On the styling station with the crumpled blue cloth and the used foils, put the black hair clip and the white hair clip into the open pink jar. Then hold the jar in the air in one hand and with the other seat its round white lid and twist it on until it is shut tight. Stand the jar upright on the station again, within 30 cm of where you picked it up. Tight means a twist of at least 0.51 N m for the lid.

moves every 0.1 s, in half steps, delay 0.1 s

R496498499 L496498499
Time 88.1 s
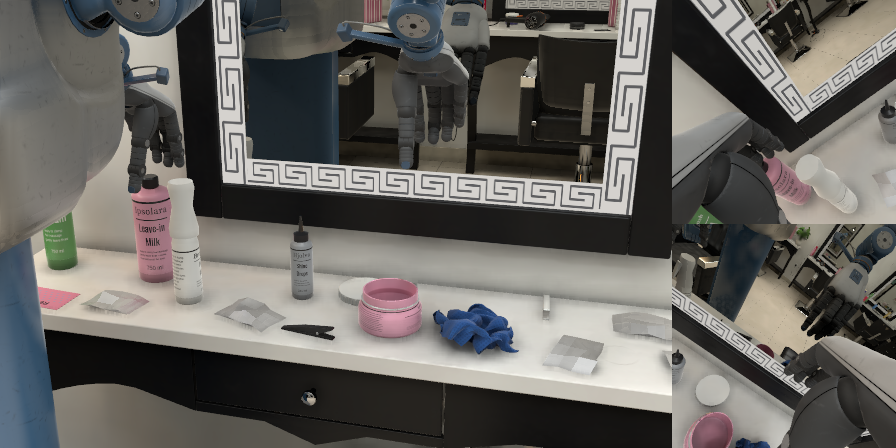C521 R533601607500600500528500596136t521485675i530648677m506649678r482650673l460647646e527456506 L414621636500600499473499404136t521515675i530352677m506351678r482350673l460353646e338642577

hold
Ri501500500m501500500r500485502l500497502
Ri503500500m502500500r501441491l502469509
Ri503500500m503500500r502417458l509424494
Rr503432425l510415454
Rr502470436l506448436
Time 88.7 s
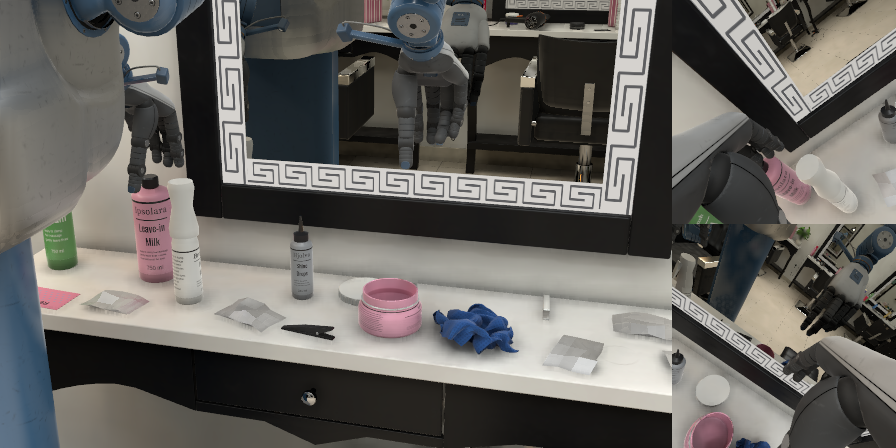C521 R533601607500600500528500596136t521485675i533648677m509649678r484562628l468568636e527456506 L414620636499600499473499404136t521515675i530352677m506351678r482350673l460353646e338642577

Rl501487452
Rr501500492l500501482
Ri501498501r501500497l501502492
R493504497502500501500t500504501i501493501m500496500l501501495
R487514495t500507502i500490501m500493500
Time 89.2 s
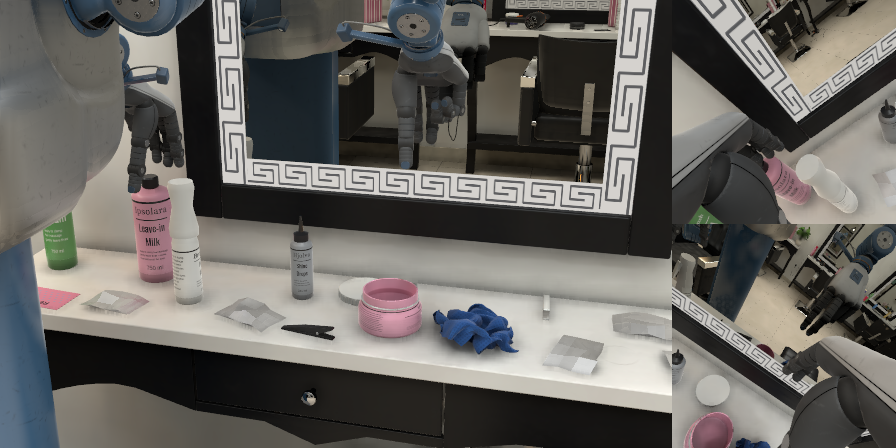C521 R532601607500600500528500596136t521485676i534645678m509648678r486557594l470556586e528457505 L414620636499600499473499404136t521515675i530352677m506351678r482350673l460353646e338642577

R480526490506502502500t500509501i500490500m500490500 L499498497
R476534489507504503500t500510501i500491500m500490500
R473540487507504503500t500510500i500490500m500489500
R469544486507502503500t500510500i500490500m500489500
R466546487507502503500t500509500i500490500m500489500
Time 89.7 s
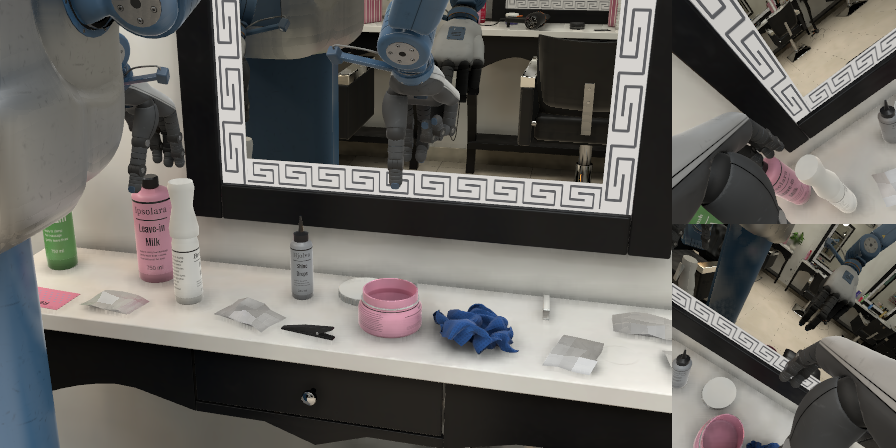C521 R527611605497600506530495595106t522501677i534627678m509631678r486557594l470555585e534474494 L414620636500600499473499404136t521515675i530352677m506351678r482350673l460353646e338642577

R466546489507502503500t500509500i500490500m500490500
R466546487507504503500t500509500i500489500m500490500
R466548487507504503500t500509500i500489500m500490500
R466548487507502503500t500509500i500489500m500489500
R468548488507502503500t500509500i500490500m500489500
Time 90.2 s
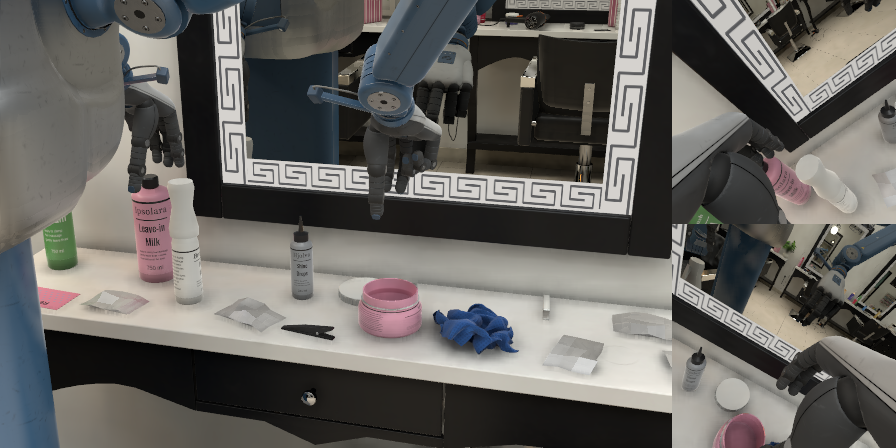C521 R519623603495599513532489594078t522514677i534612678m509616678r486557594l470555585e538490488 L414620636500600499473499404136t521515675i530352677m506351678r482350673l460353646e338642577

R468546488507504503500t500509500i500490500m500489500
R468546488507504503500t500509500i500489500m500489500
R466548487507502503500t500510500i500494500m500490500
R466548487509502504500t500511500i500494500m500495500
R467548485509502504500t500511500m500495500
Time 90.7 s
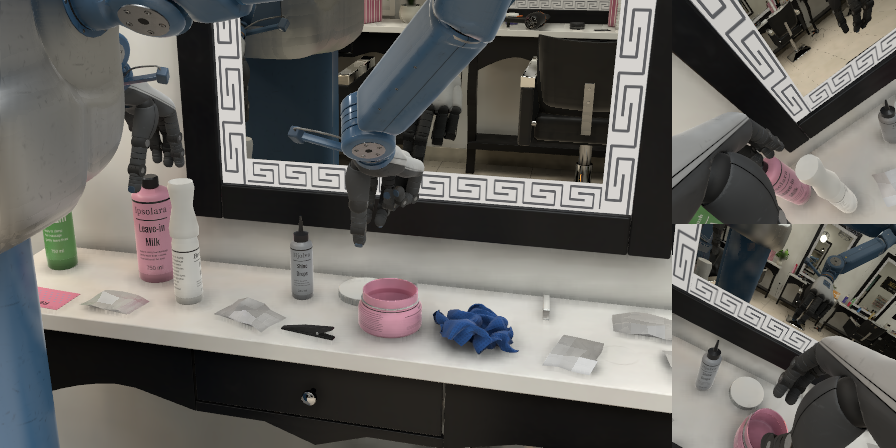C521 R510637600492597522535482592045t522531677i534597678m509598678r486557594l470555585e542509486 L414620636500600499473499404136t521515675i530352677m506351678r482350673l460353646e338642577

R466548487507504503500t500504499i500496499m500497499
R468548488507504505500t501511497i499493498m500491498r500501497l500501497
R468548488507502505500t500503500i500501500m500499500r500501500l501500500
R466548487507502503500t500505499i500499500m500499500r499500500l501500500
R466548487507502503500t500509498i500497499m500498499r499501497l500500497
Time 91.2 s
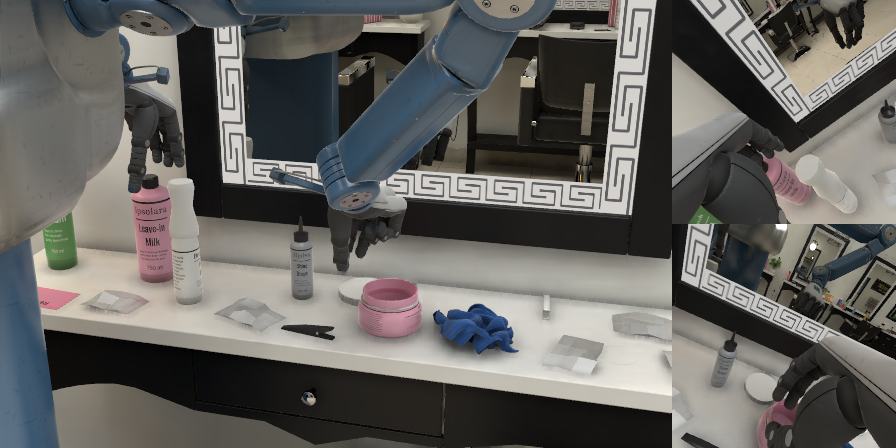C521 R502650598490595529538476589031t522541676i533593678m509593677r486557593l470556584e547520493 L414620636499600499473499404136t521515675i530352677m506351678r482350673l460353646e338642577

R468548488507502503500t499498501i500502501m500501501r500500501l500500501
R468548488507504503500i500503501
R469548491507504503500l500500502
R471548493505502504500l500500501
R478548496t500499500
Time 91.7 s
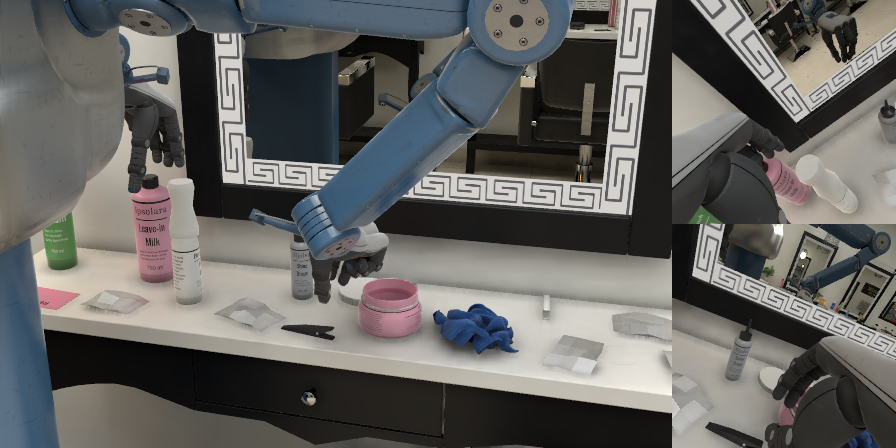C521 R495663596488592537541471586033t521539677i533594678m509594678r486557594l469556584e552533508 L414620636499600500473499404136t521515675i530352677m506351678r482350673l460353646e338642577

R483548500502500501500
R489540502e503542537
R494534504e500534522
R497526501
R497516503
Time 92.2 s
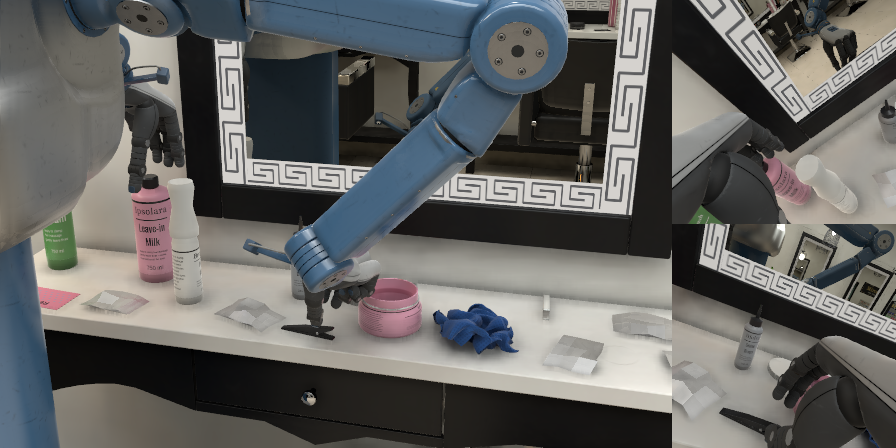C521 R492673597487592538541471586034t521539677i533594678m509594678r486557594l470556585e554543517 L414621636499600499473499404136t521515675i530352677m506351678r482350673l460353646e338642577

R497506501
hold
hold
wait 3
R496496499
R496494499
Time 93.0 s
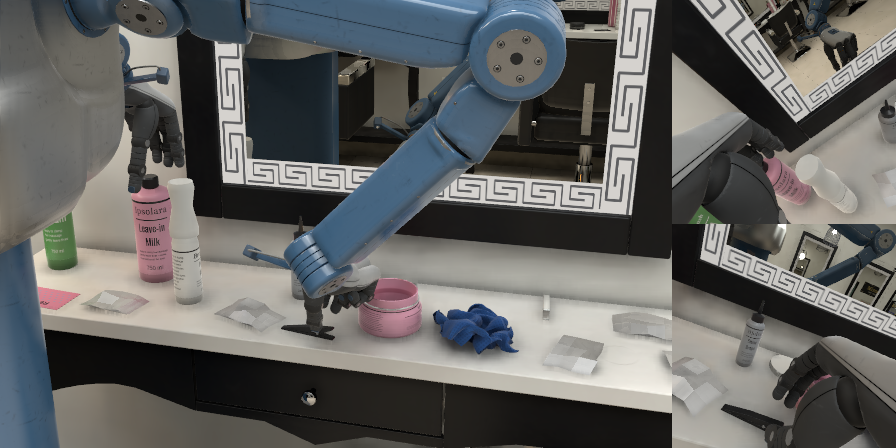C521 R492674597488592537541471586034t521539677i533594678m509594678r486557594l470556585e554544518 L414620636499600499473499404136t521515675i530352677m506351678r482350673l460353646e338642577

hold
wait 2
R497500501
R498504506
R497504507
R497504507
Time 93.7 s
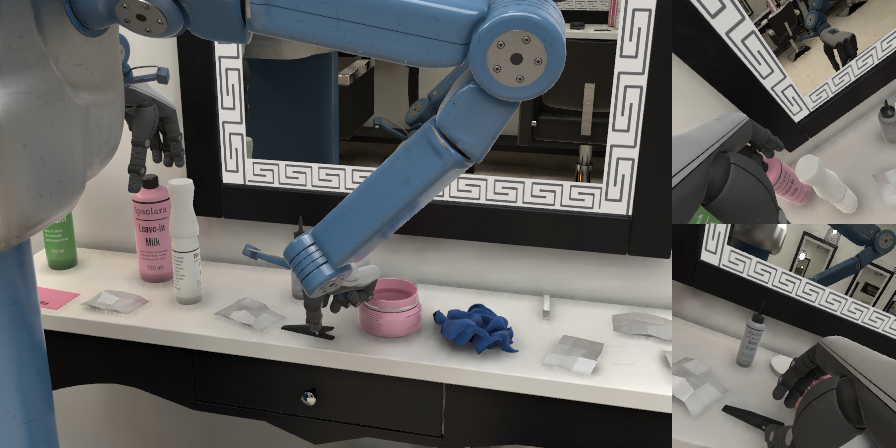C521 R492675598488592537541471586034t521539677i533594678m509594678r486557594l470556585e554545519 L414620636499600499473499404136t521515675i530352677m506351678r482350673l460353646e338642577

R499504508
R499506508
R497504507
R497504507
R498506506
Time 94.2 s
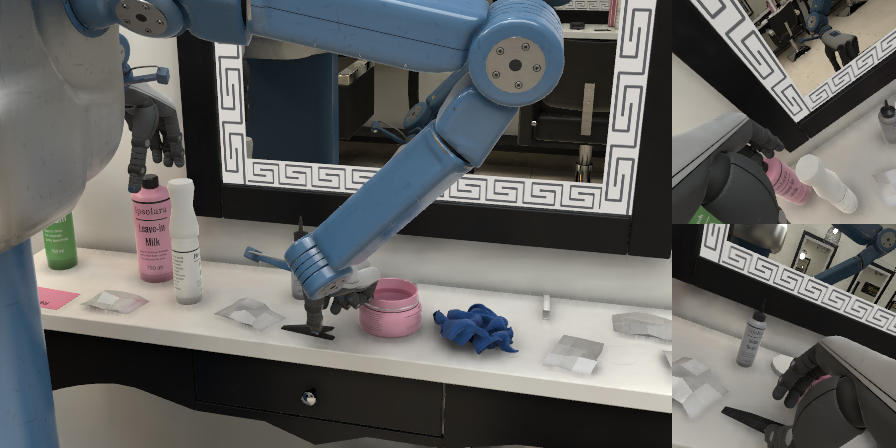C521 R492676600487592537541471586034t521539677i533594678m509594678r486557594l470556585e554547520 L414620636499600499473499404136t521515675i530352677m506351678r482350673l460353646e338642577

R497508501
R498510499
R499510497
R498508499
R496508499
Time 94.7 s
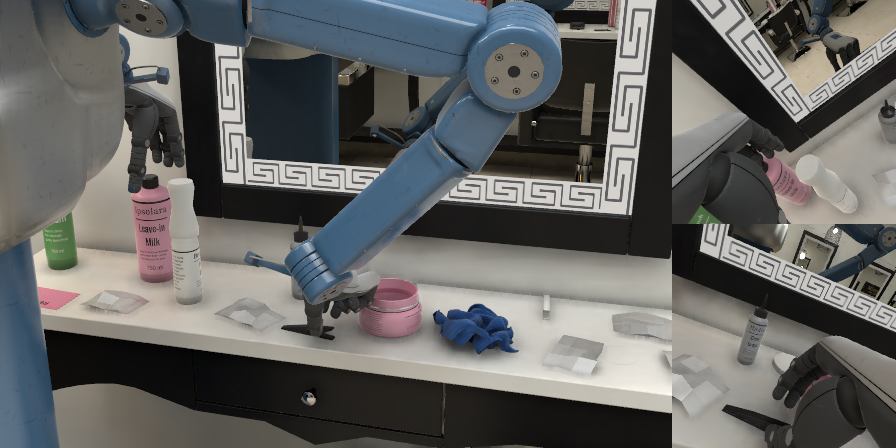C521 R492679601488592537541471586034t521539677i533594678m509594678r486557594l470556585e554549522 L414620636499600499473499404136t521515675i530352677m506351678r482350673l460353646e338642577

R496510499
R498510499
R498508499
R498496499t500499500
hold
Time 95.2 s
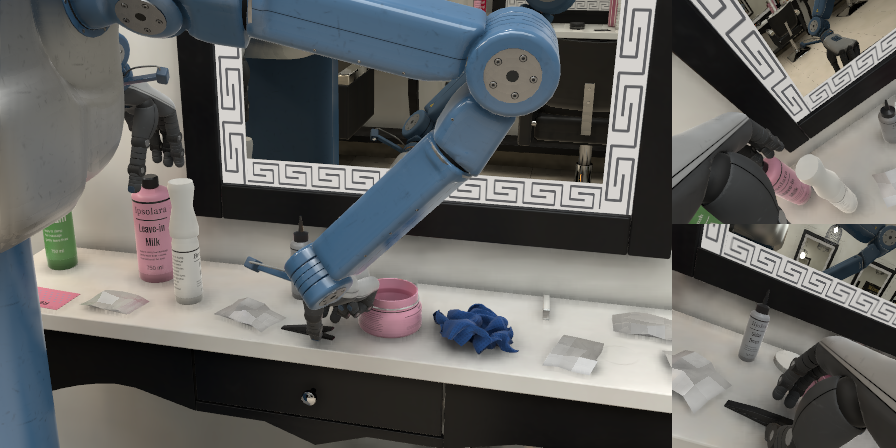C521 R492681601487592537541471586032t521541676i533594678m509594678r486557594l470556585e553550523 L414620636500600500473499404136t521515675i530352677m506351678r482350673l460353646e338642577

hold
hold
hold
hold
R499496497t500504500i500496500m500496500
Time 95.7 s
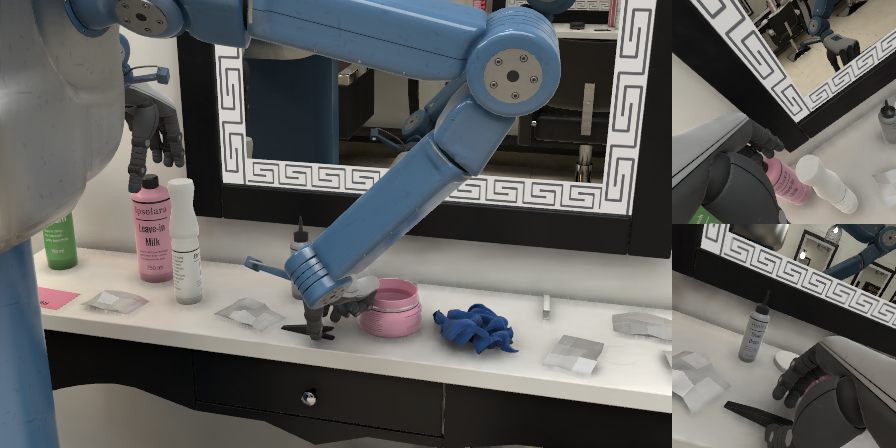C521 R492681601488592537541471586033t521539677i533594678m509594678r486557594l470556585e553550523 L414620636499600499473499404136t521515675i530352677m506351678r482350673l460353646e338642577

Rt500505500i500495500m500495500
Rt500505500i500495500m500494500
Rt500504500i500494500m500494500
Rt500504500i500495500m500494500
R498500499t500504500i500494500m500494500
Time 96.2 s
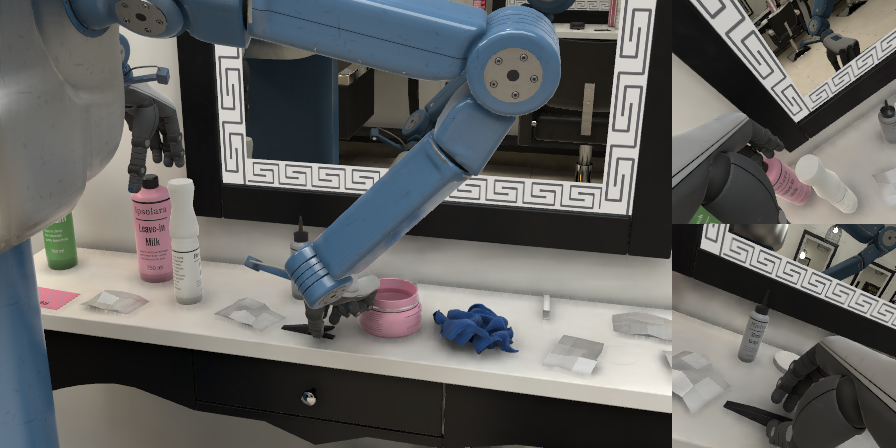C521 R492681601488592537541471586020t521545677i533586678m509586678r486557594l470556585e554550523 L414620636499600499473499404136t521515675i530352677m506351678r482350673l460353646e338642577

Rt500505500i500494500m500494500
R496500499t500505500i500494500m500494500
R496500499t500505500i500494500m500494500
Rt500505500i500494500m500494500
Rt500504499i500498499m500498499r500500499l501500499
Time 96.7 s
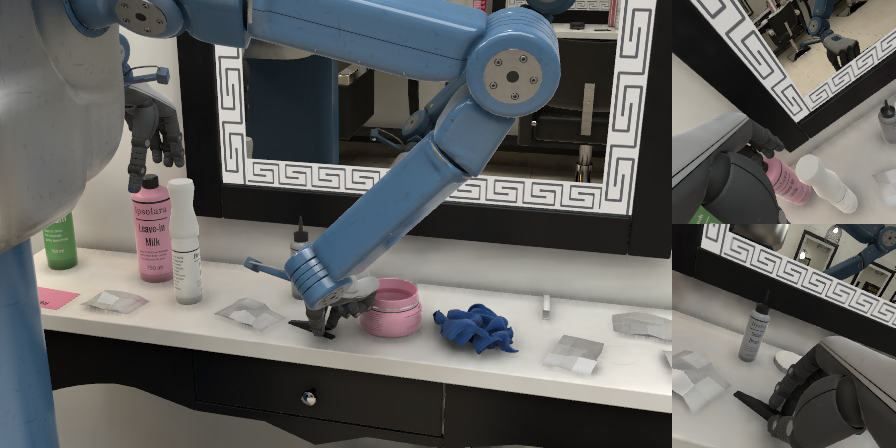C521 R492681601488592537541470586006t522551677i534578679m509578679r486557594l470556585e553550523 L414620636499600499473499404136t521515675i530352677m506351678r482350673l460353646e338642577

Rt500510496i499496497m500495496r500500496l501500497
R499498497t501517494i498494497m500492495l501500496
R500484496t501517494m499491495r500500496l501501496
R500468494i499493498m499490495r500500496l501501496
R501450492r500500496
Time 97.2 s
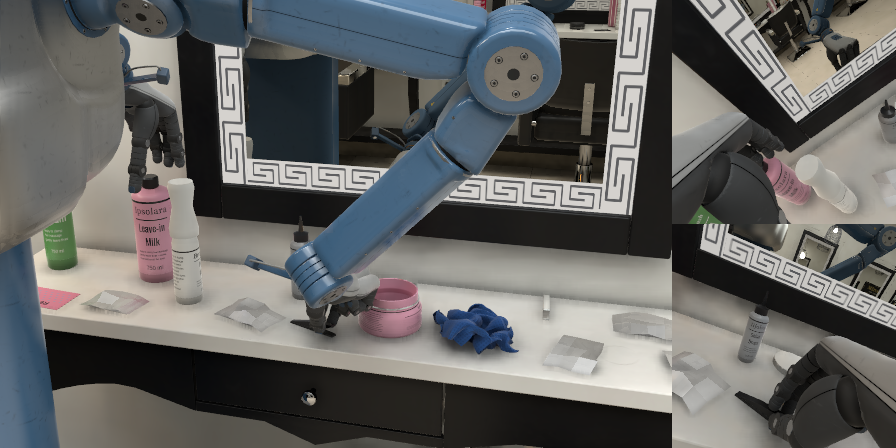C521 R493678600488592537541471586001t523554676i533574677m509578678r486557589l470556580e554548521 L414621636499600499473499404136t521515675i530352677m506351678r482350673l460353646e338642577

R502438490i499495498r500501496l500501497
R510428491498502499500t498514495i499496498r499501496l500501497
R521422495496504499500
R533422504494512500500i499497499r499501496l500501497
R543430512488520498500
